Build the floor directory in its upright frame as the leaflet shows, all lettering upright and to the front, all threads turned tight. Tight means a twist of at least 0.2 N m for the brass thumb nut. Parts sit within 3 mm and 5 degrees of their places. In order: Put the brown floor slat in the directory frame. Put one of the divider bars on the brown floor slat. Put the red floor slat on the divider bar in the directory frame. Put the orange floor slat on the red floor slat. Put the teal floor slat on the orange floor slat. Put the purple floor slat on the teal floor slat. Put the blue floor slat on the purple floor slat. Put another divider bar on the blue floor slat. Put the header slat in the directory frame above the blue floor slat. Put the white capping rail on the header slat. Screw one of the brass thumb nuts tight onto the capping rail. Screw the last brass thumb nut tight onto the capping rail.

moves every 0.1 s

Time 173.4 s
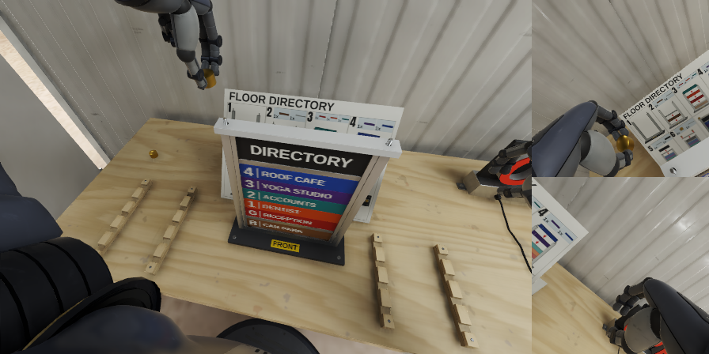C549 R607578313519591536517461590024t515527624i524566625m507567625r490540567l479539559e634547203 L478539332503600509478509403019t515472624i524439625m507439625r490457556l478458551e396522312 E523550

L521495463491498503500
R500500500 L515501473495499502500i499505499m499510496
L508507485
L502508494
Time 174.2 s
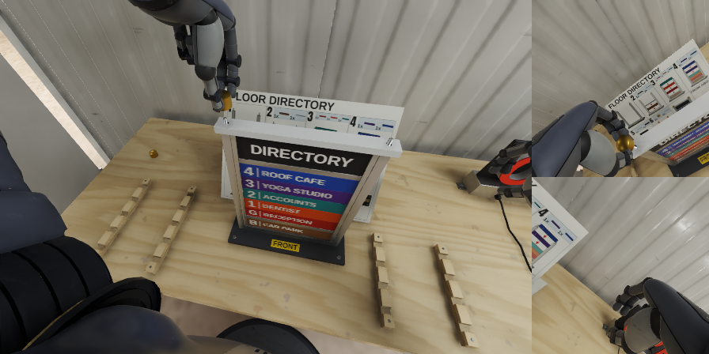C549 R607578313519591536517461590024t515527624i524566625m507567625r490540567l479539559e634547203 L484540320500600500480500402019t515472624i524438625m506439625r490457556l478458551e404514314 E523550

hold
L499505500
L499510500
L499510500
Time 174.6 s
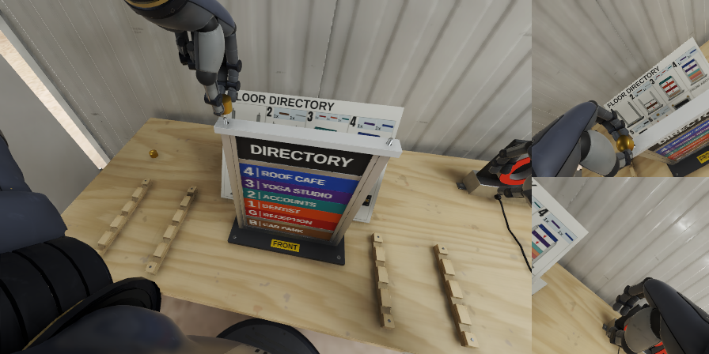C549 R607578313519591536517461590024t515527624i524566625m507567625r490540567l479539559e634547203 L484542320500600500480500402019t515472624i524438625m506439625r490457556l478458551e403515315 E523550

L500508500
L500507500
L500507500t500484495
L500506500
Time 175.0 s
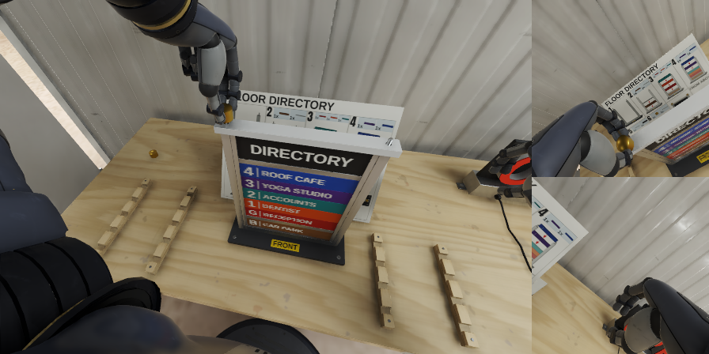C549 R607578313519591536517461590024t515527624i524566625m507567625r490540567l479539559e634547203 L484545320500600500480500402019t515472624i524438625m506438625r490457556l478458551e403517315 E523550

L500506500
hold
hold
hold
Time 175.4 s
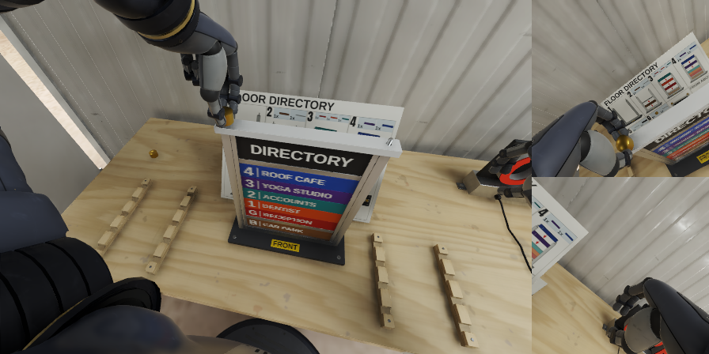C549 R607578313519591536517461590024t515527624i524566625m507567625r490540567l479539559e634547203 L484547320500600500480500402018t515472624i523438625m506438625r490457556l478458551e403517315 E523550

L500501499500508500500
L500501499500517500500
L500501500500521500500
L500501500500521500500
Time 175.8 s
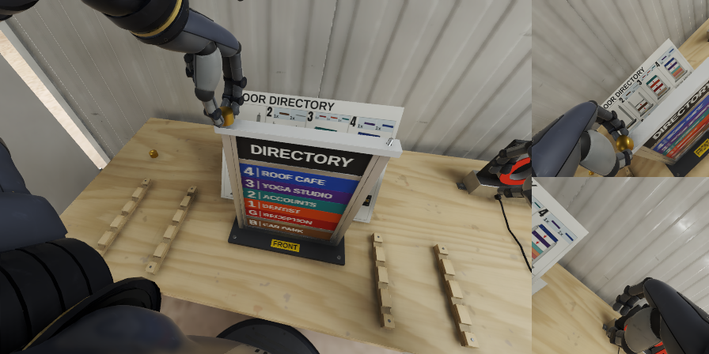C549 R607578313519591536517461590024t515527624i524566625m507567625r490540567l479539559e635547203 L484547320500600500461500408018t515472624i523438625m506438625r490457556l478458551e399522315 E523550

L500501500500520500500
L500501500500520500500e486514494
L500501500500521500500
L500501499500521499500
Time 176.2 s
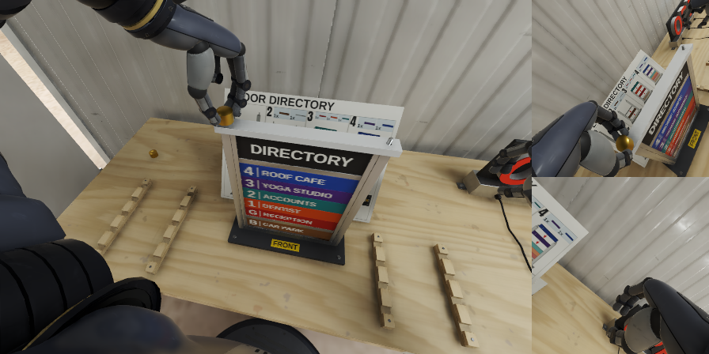C549 R607578313519591536517461590024t515527624i524566625m507567625r490540567l479539559e635547203 L484547320500600500436500423018t515472624i523438625m506438625r490457556l478458551e394527313 E523550

L500501500500521499500
L500501500500520500500
L501501500500520500500
L501501500500521500500t499485496m500511495
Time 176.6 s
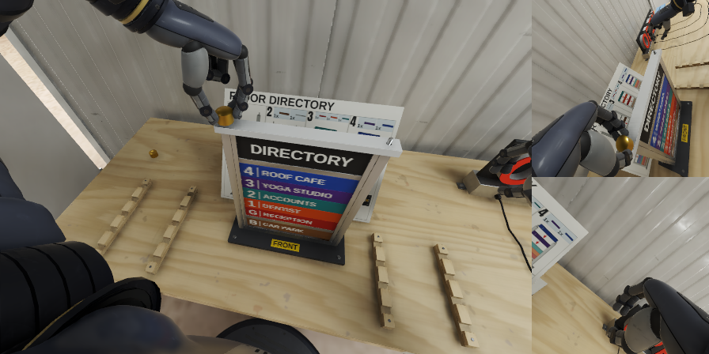C549 R607578313519591536517461590024t515527624i524566625m507567625r490540567l479539559e635547203 L484547320500600501415500448018t515472624i523439625m506439625r490457556l478458551e391532312 E523550

L500501500499521500500
L500501500499521500500
L500501499500520500500i500504498e498505500
L500501499500519500500
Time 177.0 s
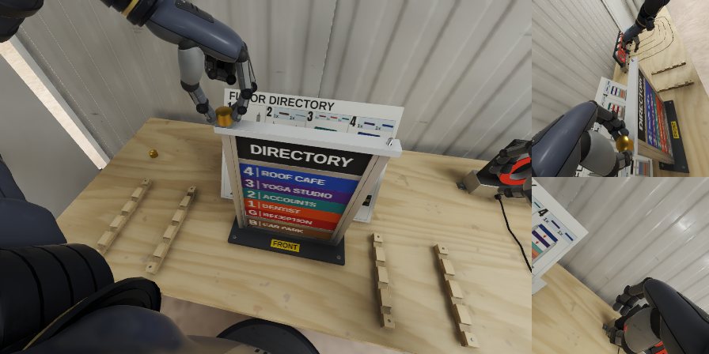C549 R607578313519591536517461590024t515527624i524566625m507567625r490540567l479539559e634547203 L484547320500600500404500472019t515472624i524439625m506439625r490457556l478458551e390535312 E523550

L500501500500513500500
hold
hold
hold
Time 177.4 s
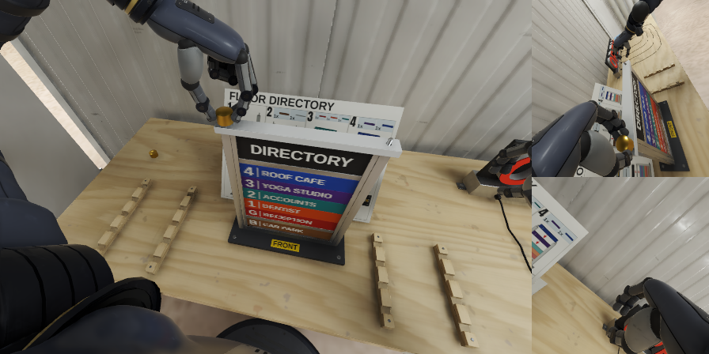C549 R607578313519591536517461590024t515527624i524566625m507567625r490540567l479539559e635547203 L484547320500600500401500483021t515474624i524438625m506438625r490457556l478458551e390536313 E523550

Lt500492498i500502500m500505498
Lt500499500i500499500m500501500
Lt500501500i500499500m500499500
Lt500503500i500497500m500497500
Lt500503500i500496500m500496500
Lt500507500i500491500m500490500r500501502l500501501
Li500490500m500489500r500502506l501503503
